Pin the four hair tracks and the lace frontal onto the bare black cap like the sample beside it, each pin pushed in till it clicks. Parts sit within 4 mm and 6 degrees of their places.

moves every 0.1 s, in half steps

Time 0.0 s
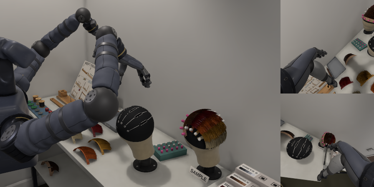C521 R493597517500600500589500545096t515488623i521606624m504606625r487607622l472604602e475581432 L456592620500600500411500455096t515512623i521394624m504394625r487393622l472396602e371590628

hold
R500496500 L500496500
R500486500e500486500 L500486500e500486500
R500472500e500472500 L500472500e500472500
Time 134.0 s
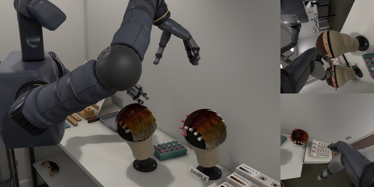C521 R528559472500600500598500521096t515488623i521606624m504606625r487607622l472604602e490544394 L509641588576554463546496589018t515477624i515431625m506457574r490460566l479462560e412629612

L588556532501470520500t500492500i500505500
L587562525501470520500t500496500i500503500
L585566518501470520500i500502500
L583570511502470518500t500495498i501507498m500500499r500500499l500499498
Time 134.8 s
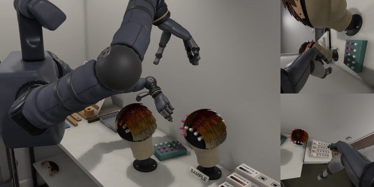C521 R528559472500600500598500521096t515488623i521606624m504606625r487607622l472604602e490544394 L544671595565576495505503600005t515468624i516439625m506457574r490460566l478461559e443633599

L561588479504470518500
L547586476503474516500
L533578478501478515500
L518558485500484511500
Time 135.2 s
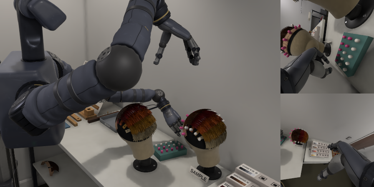C521 R528559472500600500598500521096t515488623i521606624m504606625r487607622l472604602e490544394 L554689591555583507486501599006t515468624i516439625m506457574r490460566l478461559e454634589

L507536492501490504500
L501518498501496503500
hold
hold
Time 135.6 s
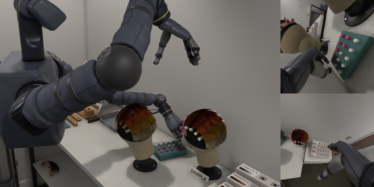C521 R528559472500600500598500521096t515488623i521606624m504606625r487607622l472604602e490544394 L555694591552585510481500598006t515468624i516439625m506457574r490460566l478461559e456634587

L501500498
hold
hold
hold
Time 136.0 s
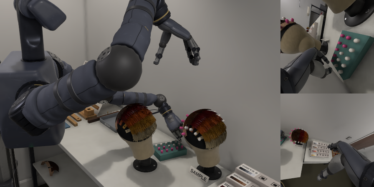C521 R528559472500600500598500521096t515488623i521606624m504606625r487607622l472604602e490544394 L555694590552585510481500598006t515468624i516439625m506457574r490460566l478461559e457634587

hold
hold
hold
hold
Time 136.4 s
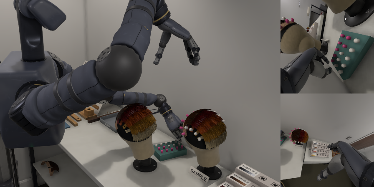C521 R528559472500600500598500521096t515488623i521606624m504606625r487607622l472604602e490544394 L555694590552585510481500598006t515468624i516439625m506457574r490460566l478461559e457634587

L497508501
L497518503
L497526503
L499528504
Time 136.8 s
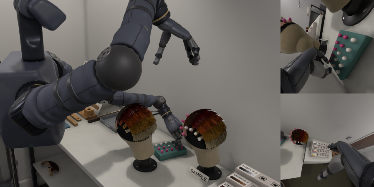C521 R528559472500600500598500521096t515488623i521606624m504606625r487607622l472604602e490544394 L555697591552585510481500598006t515468624i516439625m506457574r490460566l478461559e458634585

L499524504500498500500
L499516502
L498508499
hold
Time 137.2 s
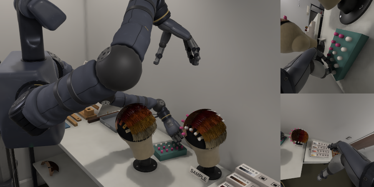C521 R528559472500600500598500521096t515488623i521606624m504606625r487607622l472604602e490544394 L554701591552585510481500598006t515468624i516439625m506457574r490460566l478461559e459634584

hold
L500500500t500496500i500502500
Lt500495500i500503500
hold
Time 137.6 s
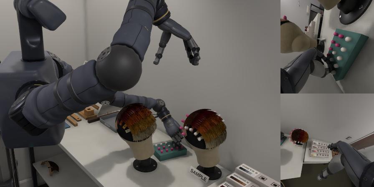C521 R528559472500600500598500521096t515488623i521606624m504606625r487607622l472604602e490544394 L554701591552585510481500598002t515465624i516440625m506457574r490460566l478461559e459634584

Lt500496500i500504500
L500500500t500497499i500503499r500500499
Lt500492497i501507497m500500497r500500497l501500498
L500498500t501488496i502511496
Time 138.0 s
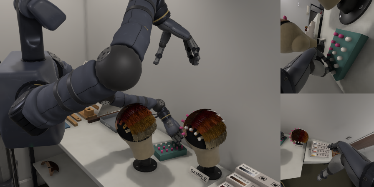C521 R528559472500600500598500521096t515488623i521606624m504606625r487607622l472604602e490544394 L554701591552585510481500598001t515464624i516441625m506457574r490460566l478461559e459634584

L500488500m500500497r500500497l501499497
L500474500t501489496i502511496m500500497r500500497
L500458500t501489496m500500497r500500497l500500498e480496525
L498446499501498503500t501488496i502512496m500500497r500500497l500500498
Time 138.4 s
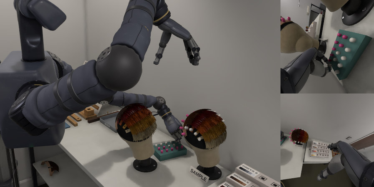C521 R528559472500600500598500521096t515488623i521606624m504606625r487607622l472604602e490544394 L555696591552585511480500598000t515463624i516442625m506456570r490460562l479460556e456634587

L495430496502494511500m500500497r500500497l500500498
L493416491505488523500m500500497l500499498
L488404481507484528500m500500497r500499497l500499498
L481400470507482532500m500500497l500499498
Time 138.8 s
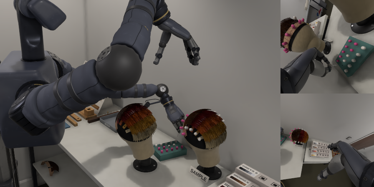C521 R528559472500600500598500521096t515488623i521606624m504606625r487607622l472604602e490544394 L552679589538591518473493596000t515463624i516442625m507456566r490460558l478459553e453630593

L477402462509480535500
L476408455509480535500m500499498r500499499l500499499
L475418451507480534500
L475424446507482534500
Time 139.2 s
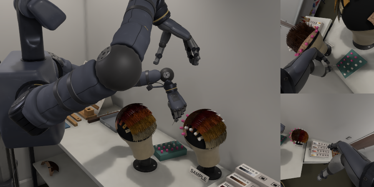C521 R528559472500600500598500521096t515488623i521606624m504606625r487607622l472604602e490544394 L546660581512595527464478591000t515463624i516442625m507455563r490458557l478458551e458622595

L474430442507482534500t502488496r499499499
L473436439507480532500
L471444439509480533500
L471452439509482535500
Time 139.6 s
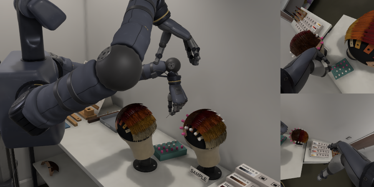C521 R528559472500600500598500521096t515488623i521606624m504606625r487607622l472604602e490544394 L539646568484593533458463583000t515463624i516442625m507455563r490458556l478458551e466614590

L471460439507482534500e537458473
L472468443507482534500e530450481
L471480456506482530500e525462483
L474490467506486525500e516478485
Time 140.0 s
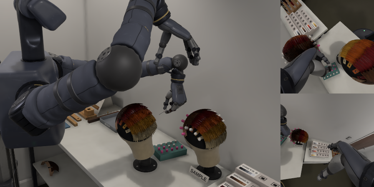C521 R528559472500600500598500521096t515488623i521606624m504606625r487607622l472604602e490544394 L532638557458584535459448575000t516463624i516442625m507455563r490458556l478458551e473606585

L479500482504490518500e509484493
L486502491502494513500e503486499
L492504497500496506500
hold
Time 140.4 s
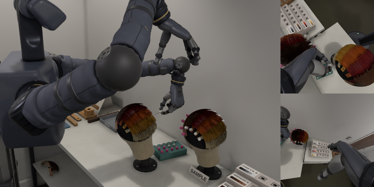C521 R528559472500600500598500521096t515488623i521606624m504606625r487607622l472604602e490544394 L528638554448578534460442572000t516463624i516442625m507455563r490458556l478458551e474603584

hold
hold
hold
hold
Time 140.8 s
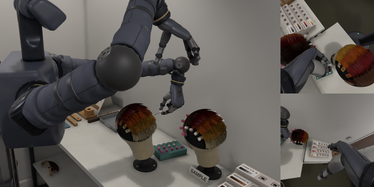C521 R528559472500600500598500521096t515488623i521606624m504606625r487607622l472604602e490544394 L528638554448578534460443572000t516463624i516442625m507455563r490458556l478458551e474603584

hold
hold
hold
hold
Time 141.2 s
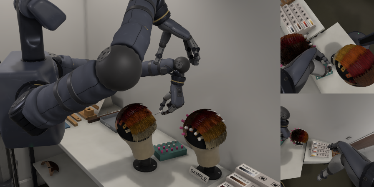C521 R528559472500600500598500521096t515488623i521606624m504606625r487607622l472604602e490544394 L528638554448578534460443572000t516463624i516442625m507455563r490458556l478458551e474603584

L496500501
L491502501e494496511
L489502500e493494512
L489502500e493492512
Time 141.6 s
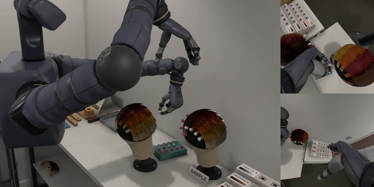C521 R528559472500600500598500521096t515488623i521606624m504606625r487607622l472604602e490544394 L526639554448578534460443572000t516463624i516442625m507455563r490458556l478458551e473603586

L491504501e493492512
L492506499e494494511
L492506499e495496509
L492504499e495496509
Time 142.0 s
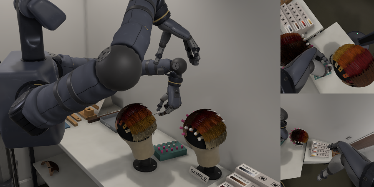C521 R528559472500600500598500521096t515488623i521606624m504606625r487607622l472604602e490544394 L525640554448578534460443572000t516463624i516442625m507455563r490458556l478458551e472601588

L494502500e495498507
Le499500502
L500500500
hold
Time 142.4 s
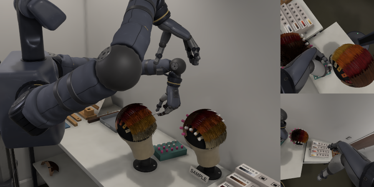C521 R528559472500600500598500521096t515488623i521606624m504606625r487607622l472604602e490544394 L524640554448578534460443572000t516463624i516442625m507455563r490458556l478458551e471601589

hold
L491504501
L485506501t503480492i503519492
L482508502t504475489i504524488r500499500
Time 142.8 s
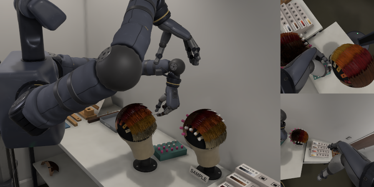C521 R528559472500600500598500521096t515488623i521606624m504606625r487607622l472604602e490544394 L523641554448579534460443572000t516463624i516442625m507455563r490458556l478458551e470602590

L482510502t504475489i504525488
L481510500t504475489
L481512500499500502500
L478512501
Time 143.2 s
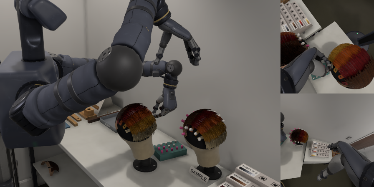C521 R528559472500600500598500521096t515488623i521606624m504606625r487607622l472604602e490544394 L520643554448579534460443572000t515462624i517443625m507455563r490457556l478458551e468604592

L480512503
L484508503
hold
hold
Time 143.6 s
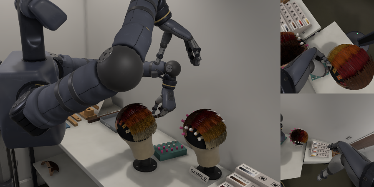C521 R528560472500600500598500521096t515488623i521606624m504606625r487607622l472604602e490544394 L519643554448579533459443572000t514462623i517443624m507455563r490457556l478458551e467604594

hold
hold
Lt507475489
hold
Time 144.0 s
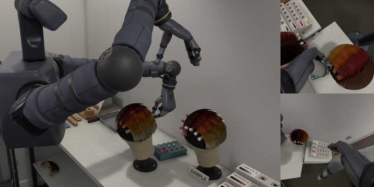C521 R528560472500600500598500521096t515488623i521606624m504606625r487607622l472604602e490544394 L519643554448579533459443572000t514462623i517443625m507455563r490457556l478458551e467604594

hold
hold
hold
hold
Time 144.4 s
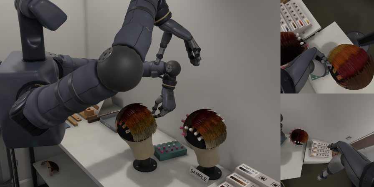C521 R528560472500600500598500521096t515488623i521606624m504606625r487607622l472604602e490544394 L519643554448579533459443572000t514462623i517443625m507455563r490457556l478458551e467604594

hold
hold
hold
Lt508475489
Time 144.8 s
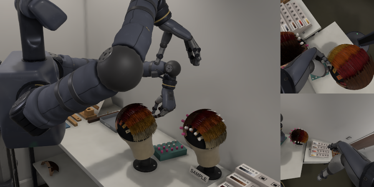C521 R528560472500600500598500521096t515488623i521606624m504606625r487607622l472604602e490544394 L519643554448579533459443572000t514462623i517443625m507455563r490457556l478458551e467604594

hold
hold
L493506502t507479492i503520492
L499502502t503492497i501508497
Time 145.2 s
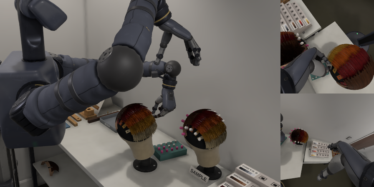C521 R528560472500600500598500521096t515488623i521606624m504606625r487607622l472604602e490544394 L519643554448579533459443572000t516462624i520443625m507455563r490457556l478458551e468604593

L498500499t499500500i498499500
Lt497501500i495497500
L504494499t499502500i499498500
L518492502500498500500i499499500
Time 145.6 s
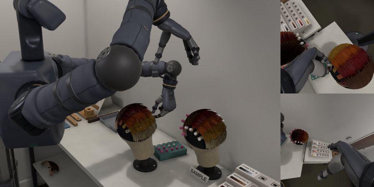C521 R527559472500600500598500521096t515488623i521606624m504606625r487607622l472604602e490544394 L519643554448578533460443572001t515464624i518440625m507455563r490457556l478458551e469604592

L528488506497492497500
L532490511496488492500t500502500m500500501r500500501l500500501
L531500526494480487500t500502500i499500500m500501505r500502503l500502503
L529512538491474484500t500502500i499499500m500501507r500503504l501503505
